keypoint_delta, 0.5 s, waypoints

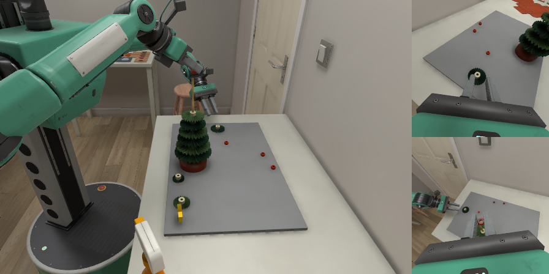R -25 231 710, 62 64 45, 59 0 -81, 16. L 38 512 982, 40 64 -66, -86 0 -52, 26. Base. Camera 591, 1 55 84, 100 -2 0

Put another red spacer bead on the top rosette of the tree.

R493504505501499497497500505 L503506507501500501501501502 B500500500
